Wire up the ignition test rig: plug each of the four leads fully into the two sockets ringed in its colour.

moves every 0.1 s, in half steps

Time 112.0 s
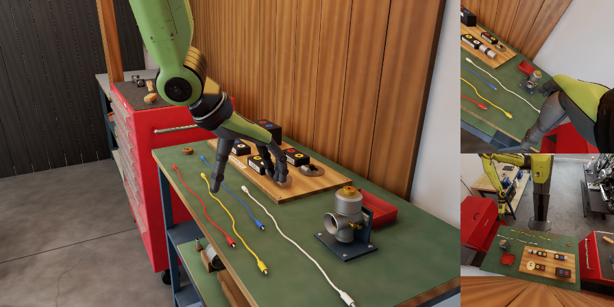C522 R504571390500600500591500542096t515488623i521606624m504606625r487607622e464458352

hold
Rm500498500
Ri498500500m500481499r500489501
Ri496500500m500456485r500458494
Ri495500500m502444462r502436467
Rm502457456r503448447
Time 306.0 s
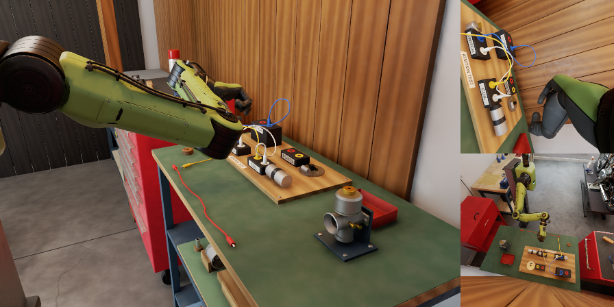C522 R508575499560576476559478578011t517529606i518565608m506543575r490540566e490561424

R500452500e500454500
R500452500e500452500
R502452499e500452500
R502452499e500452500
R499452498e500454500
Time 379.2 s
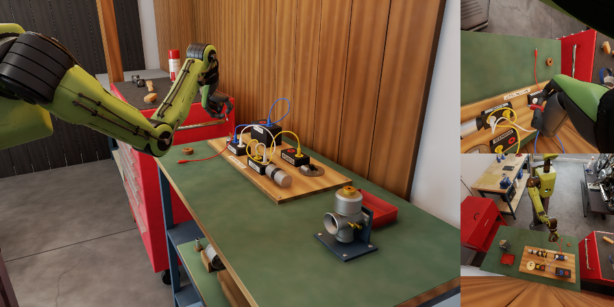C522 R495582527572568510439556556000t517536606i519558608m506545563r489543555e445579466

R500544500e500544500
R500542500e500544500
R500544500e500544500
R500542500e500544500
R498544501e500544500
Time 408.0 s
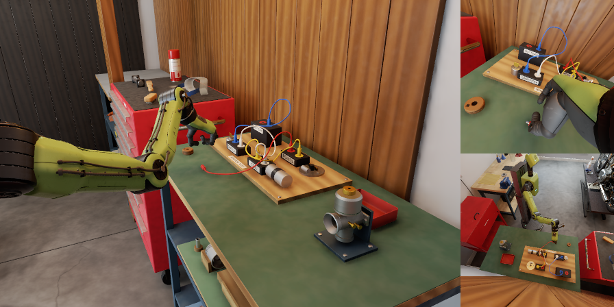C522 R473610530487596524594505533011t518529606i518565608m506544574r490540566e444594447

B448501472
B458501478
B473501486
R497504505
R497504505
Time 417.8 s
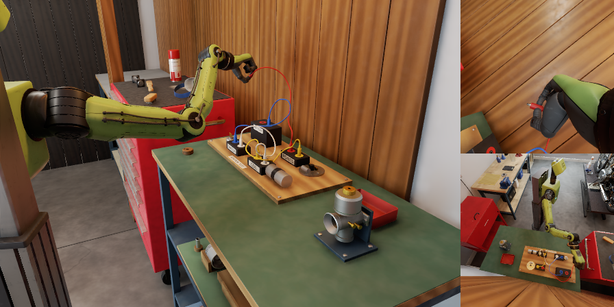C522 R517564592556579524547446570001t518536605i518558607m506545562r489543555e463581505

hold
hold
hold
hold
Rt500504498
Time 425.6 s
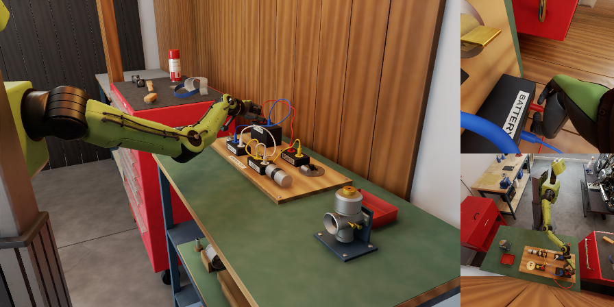C522 R530605592591541509492497600010t516530607i517565608m506544568r489542560e462595497

R499500498t501499499m500499505
R486492496m500499505r500498504
R468478496t500499500
R445462493i500500499
R430452493501500502500i500501499
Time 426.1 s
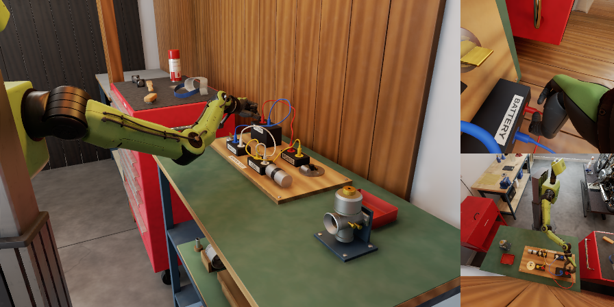C522 R524601591591541509491497600010t517529606i518565608m506544574r490540566e463596495

R420450491503500503500t500498500i499503499
R413448486502500506500t500499500i499501500
R410450479504500507500t500495500i500504500
R410450473506502508500t500498500i500501500
R412454466508502509500t499495500i499505500
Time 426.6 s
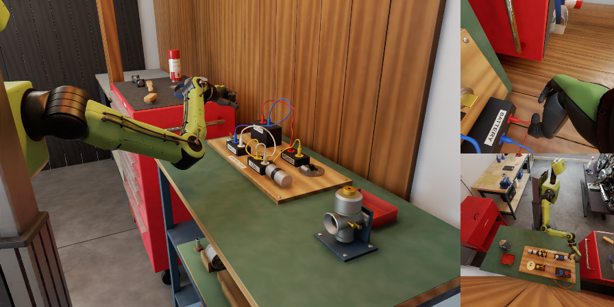C522 R502588587589545511491493599016t517525606i517568607m506544574r490540566e462599493

R413456461506502511500t500498500i500501500
R413460458506502511500t499494500i499506500
R413460455506500511500t500497500i500502500
R419462453508500509500t499495500i499506500
R426464452508500509500i500501500
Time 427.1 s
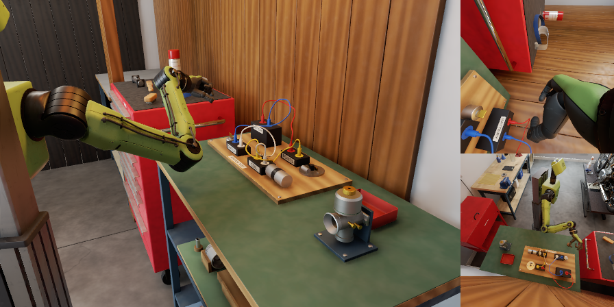C522 R480578576585551514493486599024t516520606i517573608m506544574r490540566e461601493

R437472456506500508500t499495502i499506502
R449478464504500507500
R468486477502500506500i499504501
R487492490
hold
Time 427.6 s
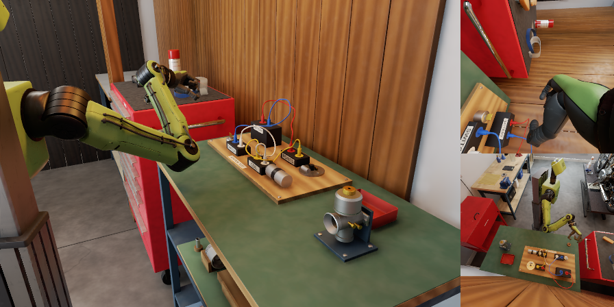C522 R468573568582555516493482598032t515515608i516579609m506544574r490540566e459601495

hold
R500500500
hold
hold
hold
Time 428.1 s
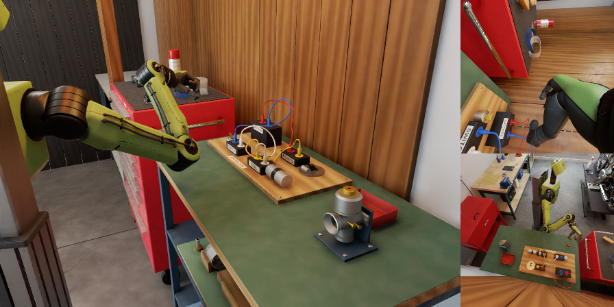C522 R469573568582555516493482598032t516515608i516579609m506544574r490540566e459601496

hold
hold
hold
hold
hold
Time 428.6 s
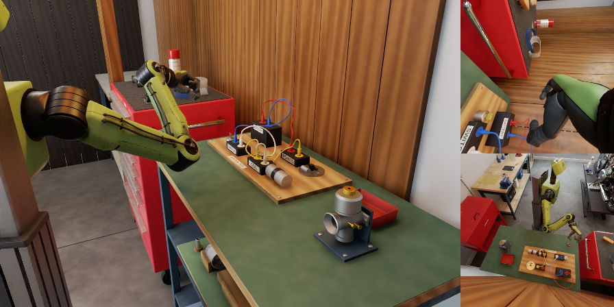C522 R469573568582555516493482598032t516515608i516579609m506544574r490540566e459601496

done
